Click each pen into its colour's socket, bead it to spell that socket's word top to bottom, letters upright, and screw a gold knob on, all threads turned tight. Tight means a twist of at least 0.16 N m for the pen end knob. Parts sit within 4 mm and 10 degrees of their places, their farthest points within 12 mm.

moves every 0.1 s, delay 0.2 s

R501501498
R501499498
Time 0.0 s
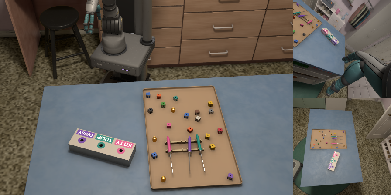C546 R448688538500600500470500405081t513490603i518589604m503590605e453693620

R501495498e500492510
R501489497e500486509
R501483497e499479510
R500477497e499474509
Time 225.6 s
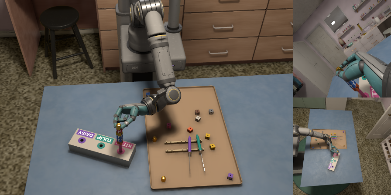C546 R479705422466503406406500534000t512532603i513553606m506538552e502662518

hold
hold
R500499501500505500500
R501499500500509500500
hold
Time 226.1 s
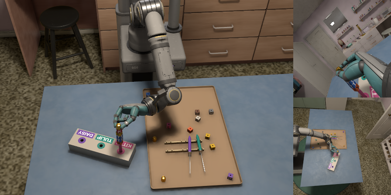C546 R479705422464504407407500536000t512532603i513553606m506538552e503663518

hold
hold
hold
hold
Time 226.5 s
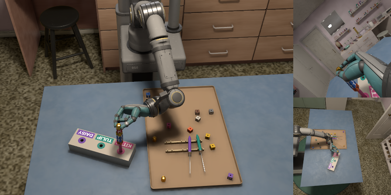C546 R479705422458504409409500542000t512532603i513553606m506538552e504665516

R500500501500506500500
R500499500500509500500
R501499500500509500500
hold
hold
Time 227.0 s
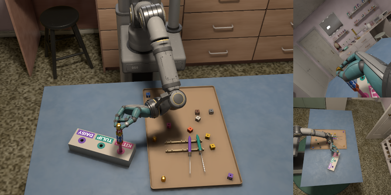C546 R479705422453504412412500547000t512533603i513553606m506538552e504667515

R499500501
hold
hold
R499499500500505501500
R500499500500508501500
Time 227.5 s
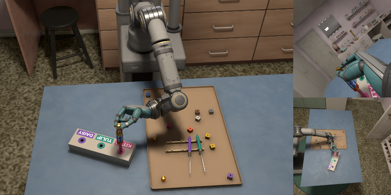C546 R479705422451504413413500549000t512533603i513553606m506538552e505669514

R500499500500508500500t507525488i508466480
hold
hold
hold
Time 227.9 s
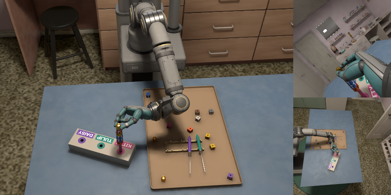C546 R479705421445504416416500555000t512532603i513553606m506538552e506672513

hold
R499500501500500500500
hold
hold
hold
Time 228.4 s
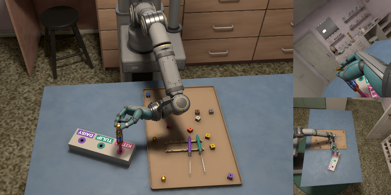C546 R479705421445504417416500555000t512532603i513553606m506538552e506673513

R499500501500498500500t506522490i507470484
R499499502499496501500t502509497i502486495
R499499502499495501500t500499500i500501500
R499499502500495500500t500499500i500501500
R499500501500495500500t501499500i500501500
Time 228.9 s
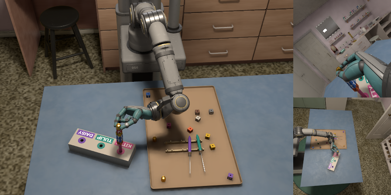C546 R479705421447504415415500553001t512532603i513553606m506538552e506671513

R498501501500494500500t501498500i500501500
R497502501500490500500t501497500i500503500
R496502502500484500500t501497500
R495503502500480500500
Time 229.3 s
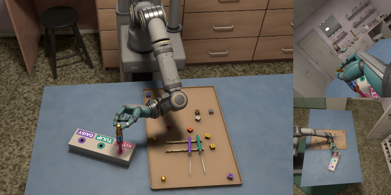C546 R479704422452503412412500548005t511529604i512556606m506538552e505668515

R495503503501477500500t500497500i500499499m500499503
R495503503501477500500t500497500m500498506
R495502502501477500500t500497501m500499507
R496502501500477499500t501498501
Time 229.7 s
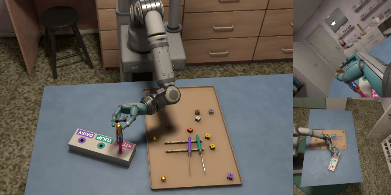C546 R479705422469503405405500531009t512526604i512558606m506538553e502661519

R496502501500477499500m500500504
R496502501501476499500m500500502
R496502501501476500500m500500502
R496502500501476500500
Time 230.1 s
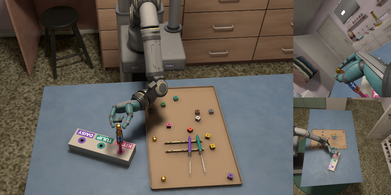C546 R478705422494503400400500506011t513523605i513557605m506536560e498654524

R496502500500476500500
R496502499500476500500
R496501499500476500500
R496502499501477500500
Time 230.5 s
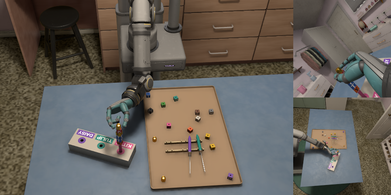C546 R478705422520503402402500480011t513523605i513557605m506536562e493651527

R496502500501478500500
R497502500501484500500
R498502500500490500500
hold
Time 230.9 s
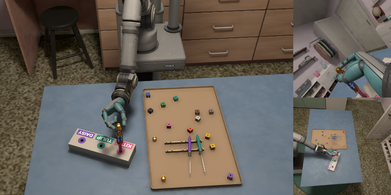C546 R478705422544503410410500456011t513523605i513557605m506536562e488650528

hold
hold
hold
hold
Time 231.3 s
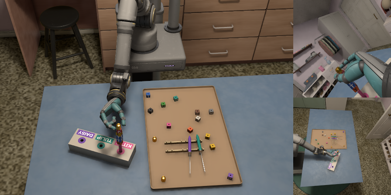C546 R477705422551503414414500449011t513523605i513557605m506536562e485651528

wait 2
Rt500505500i500496500
hold
R500501499t500505500i500496500
Rt500505500i501496500
Rt500505500i500501500
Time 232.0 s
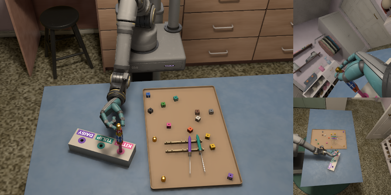C546 R477705422552503414414500448006t513527605i513554605m506536562e485651528

Rt500505498i501495498
Rt502517493i503482493m500500498
Rt503528486i505471486m500500497
Rt504531483i506469483
Ri506470484m500500497
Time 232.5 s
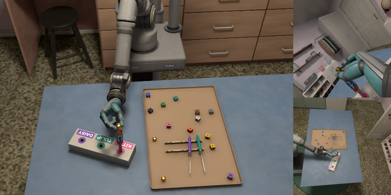C546 R478705422552503414414500448001t513531604i513551605m506536560e485651528

hold
Rm500500497
hold
hold
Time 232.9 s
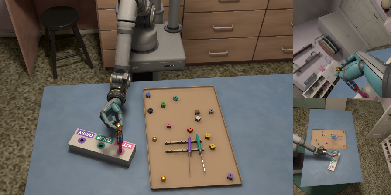C546 R478705422551503414414500449000t513531604i513551605m506537557e485651528

R500500500500506500500m500500498
R501501501500511500500
R501501501500511500500
R501501501m500501498
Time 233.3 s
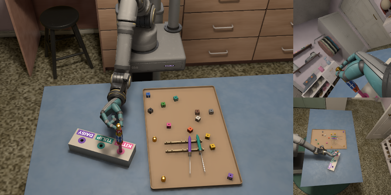C546 R478705422548503412412500452000t513531604i513552605m506537555e486651528

hold
hold
hold
hold
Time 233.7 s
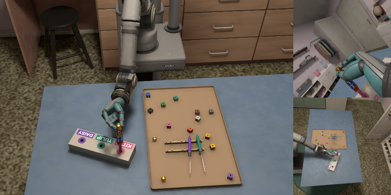C546 R478705422542503409409500458000t513532604i513552605m506538553e488650528

R500501500500506500500
R501501500500511500500
R501501500500511500500
R501501500
Rt505528485i507468482
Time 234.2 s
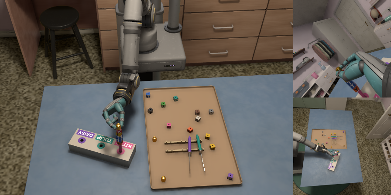C546 R478705422536503407407500464000t512532604i513552605m506538553e489650528

hold
hold
hold
R500501500500506500500
R501501501500511500500
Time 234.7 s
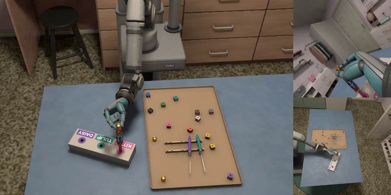C546 R478705422533503406405500467000t512532603i513553605m506538553e491650528

R502501501500511500500
hold
R500501500
hold
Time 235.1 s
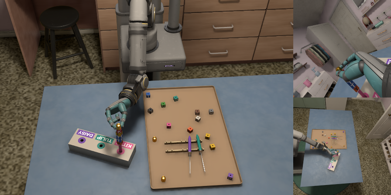C546 R478705422524503403403500476000t512532603i513553605m506538553e492651527

hold
hold
R500501500500505500500
R501501500500509500500
hold
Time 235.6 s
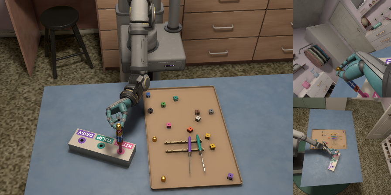C546 R478705422523503403403500477000t512532603i513553605m506538553e493651527

R500501501500506500500
hold
R502501498t504525485i506474485
hold
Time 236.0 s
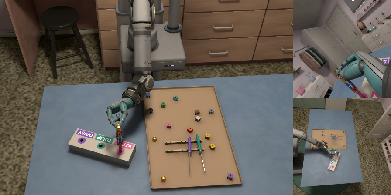C546 R478705423515503401401500485000t513536602i514547604m506538553e494651527

hold
R500502500t503521489i505479489
Rt502516492i503483492m500500501
Rt501511495i502488495m500500502
Rt501509496i502490496
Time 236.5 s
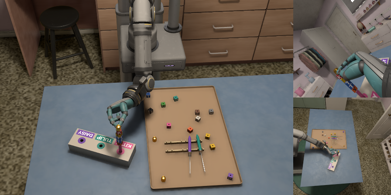C546 R478705423514503401401500486000t513536602i514547604m506538553e495651527

Rt501510496i502489495m500500502
Rt501512495i502488495
Ri502487495
R501500497500497500500t500507497i501492497m499499502
R502500496500494500500t499497500i499501499m499499504
R501499496500493500500t498488502i498508501m500499506
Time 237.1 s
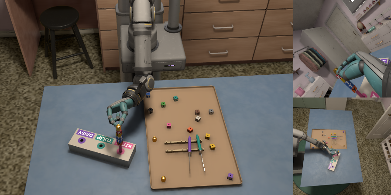C546 R478705423514503401401500486000t514536603i515547604m506537555e495651527

R501500497500493500500t499486502i498510501m500500502
R501501497500494500500i498510502m500500502
R499502498500494500500t500495500i499508501m500500502
R498502498500489500500t500499500i499504501
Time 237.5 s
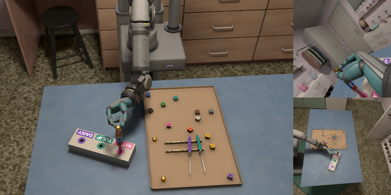C546 R478705423520503402402500480005t513527604i513552604m505536560e494651527

R496501499500483500500i500499500
R495501499500478500500i500497500
R495502499501476500500
R495502499501475500500
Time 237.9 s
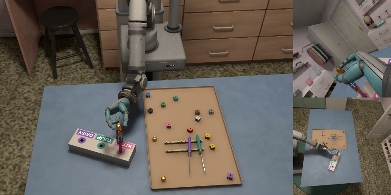C546 R478705422530503405405500470013t513522604i512559606m505536562e491650528

R496502499501476500500
R497502499500482500500
R498502500500489500500
hold
